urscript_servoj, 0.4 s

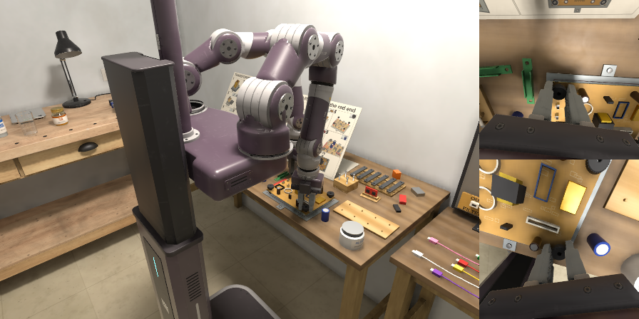R joints -13 49 40 109 1 -19 163, 285 -137 39, 1 0 -100, 50 -87 1, 24. L joints -23 61 21 88 0 10 -164, 414 36 41, 0 0 -100, -13 -99 0, 24. Torso joints 816. Base. Camera -385 -696 678, 52 71 -47, 79 -61 -5
servoj([-0.2330, 0.8580, 0.7005, 1.9071, 0.0104, -0.3393, 2.8444]) # right
rq_move(191) # right
servoj([-0.4080, 1.0593, 0.3667, 1.5371, 0.0008, 0.1743, -2.8679]) # left
rq_move(191) # left
set_torso([0.816])
set_base([0.000, 0.000, 0.0000])

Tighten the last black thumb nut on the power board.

servoj([-0.2323, 0.8577, 0.6996, 1.9070, 0.0079, -0.3370, 2.8460]) # right
rq_move(150) # right
servoj([-0.4078, 1.0599, 0.3659, 1.5360, 0.0010, 0.1770, -2.8680]) # left
rq_move(150) # left
set_base([0.000, 0.000, 0.0003])
